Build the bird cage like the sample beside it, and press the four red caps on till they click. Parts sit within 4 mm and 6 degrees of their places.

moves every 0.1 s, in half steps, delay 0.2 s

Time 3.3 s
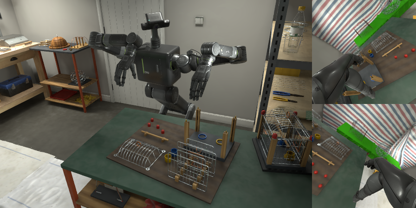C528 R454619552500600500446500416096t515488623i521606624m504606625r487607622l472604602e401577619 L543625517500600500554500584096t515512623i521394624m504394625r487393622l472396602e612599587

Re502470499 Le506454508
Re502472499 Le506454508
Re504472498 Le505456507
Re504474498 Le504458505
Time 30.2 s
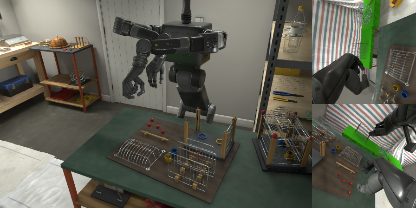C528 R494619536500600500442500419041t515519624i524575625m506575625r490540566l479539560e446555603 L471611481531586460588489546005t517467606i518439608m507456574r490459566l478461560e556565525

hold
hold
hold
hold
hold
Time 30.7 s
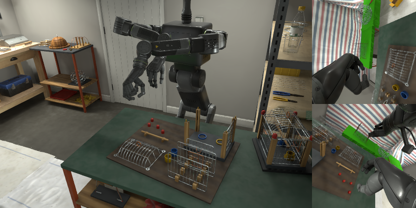C528 R495619536500600500442500418041t515519624i524575625m506575625r490540566l479539560e446555603 L472613481531586460588490546005t517467606i518439608m507456574r490459566l478461560e556566525

L503496501
hold
L501496502
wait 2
B501501503
B505503514
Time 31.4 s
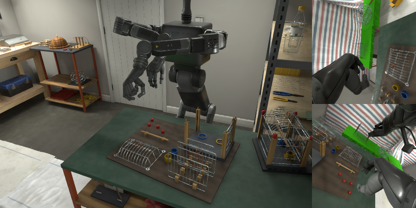C528 R495619536500600500442500418041t515519624i524575625m506575625r490540566l479539560e446555603 L472613481531586460588490546005t517467606i518439608m507456574r490459566l478461560e556566525

B510507529
B515511544
B520514556
B523516566
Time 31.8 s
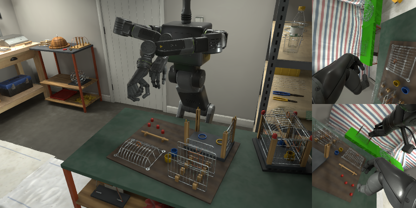C528 R500618532500600500447500415041t515519624i524575625m506575625r490540566l479539560e447555598 L480613475533586461586490551005t517467606i518439608m507456574r490459566l478461560e560566523

B526518573
B526520577
B526520577
B526519575
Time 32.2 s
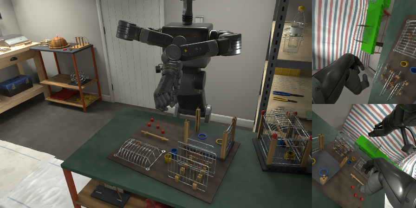C528 R517619515500600500461500408041t515519624i524575625m506575625r490540566l479539560e456555570 L507613456539586468576489564005t517467606i518439608m507456574r490459566l478461560e579566518

B524516567
B520513555
B515510543
B510507529
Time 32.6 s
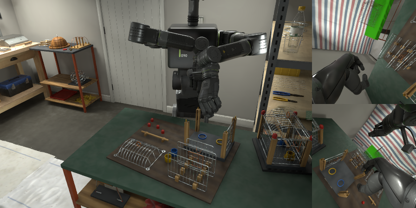C528 R546618501499600500481500402041t515519624i524575625m506575625r490540566l479539560e471555541 L548612441544586476561490579005t517467606i518439608m507456574r490459566l478461560e603566515

B504504515
hold
hold
hold
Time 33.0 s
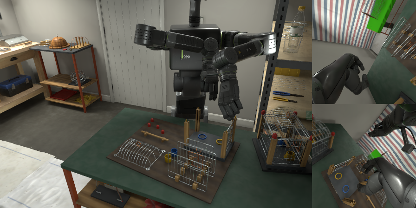C528 R557618496499600500491500400041t515519624i524575625m506575625r490540566l479539560e479555529 L565613436547586481554490584005t517467606i518439608m507456574r490459566l478461560e613566516

hold
hold
hold
hold
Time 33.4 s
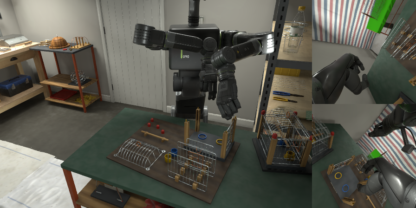C528 R556618496500600500490500400041t515519624i524575625m506575625r490540566l479539560e479555530 L564613437547586480554490584005t517467606i518439608m507456574r490459566l478461560e613566516

R496500500
L495500498
hold
hold
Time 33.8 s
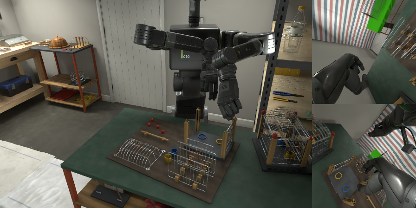C528 R557618496500600500490500400041t515519624i524575625m506575625r490540566l479539560e480555530 L565613436547586480554490584005t517467606i518439608m507456574r490459566l478461560e613566516

R490504491500498500500
R479508485501496497500
R454514472500494496500
R430518458501490493500
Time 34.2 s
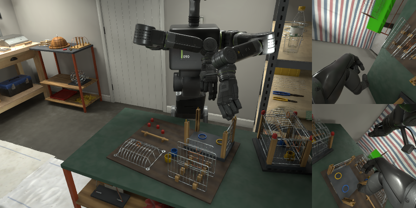C528 R556619495500600500491500400041t515519624i524575625m506575625r490540566l479539560e479555530 L565613436547586480554490584005t517467606i518439608m507456574r490459566l478461560e613566516

R412524444501486491500
R399528436502484488500
R393530432500482489500
R393530430500482489500
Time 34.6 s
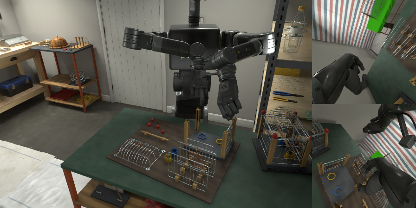C528 R543622487505600501498501400041t515519624i524575625m506575625r490540566l479539560e466559532 L564613436547586480554490584005t517467606i518439608m507456574r490459566l478461560e613566516

R395532431500484489500
R396538433502484488500
R401550435500484489500
R410564440500486489500
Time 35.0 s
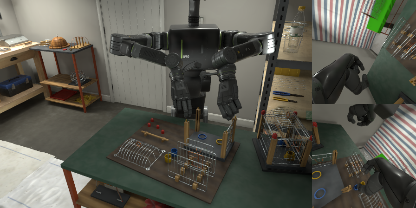C528 R523628475512599502510501400041t515519624i524575625m506575625r490540566l479539560e448567539 L564613436547586480554490584005t517467606i518439608m507456574r490459566l478461560e613566516

R425584451499488492500
R440600460500490494500
R461612473e507552495
R475618482499496498500
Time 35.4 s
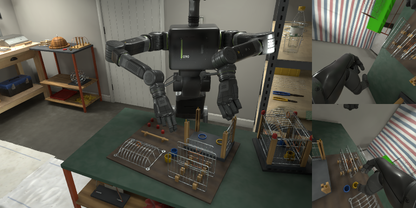C528 R507641465518598504519500402041t515519624i524575625m506575625r490540566l479539560e440577543 L564613436547586480554490584005t517467606i518439608m507456574r490459566l478461560e613566516

R488614492
R494602496
R497576499
R497550497
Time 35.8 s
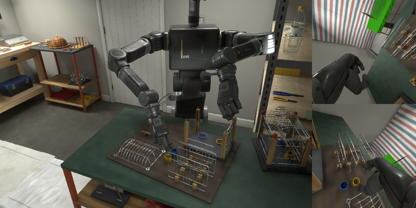C528 R503663462519598504522500402041t515519624i524575625m506575625r490540566l479539560e442588542 L565613436547586480554490584005t517467606i518439608m507456574r490459566l478461560e613566516

R497524497
hold
hold
hold
